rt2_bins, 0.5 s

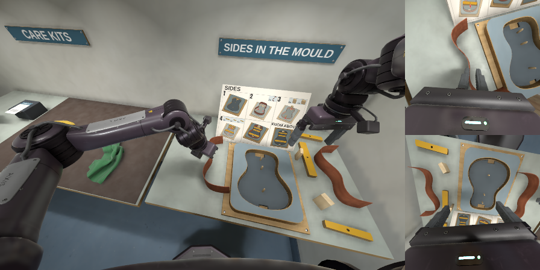R 422 -355 1102, 0 0 -100, 0 100 0, 110. L 498 -41 947, 30 -33 -90, -61 -79 9, 15. Base. Camera 135 -3 1452, 68 -2 -73, -3 -100 0

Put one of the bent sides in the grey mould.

0 128 128 128 128 128 128 0 129 130 113 122 129 138 195 128 128 128
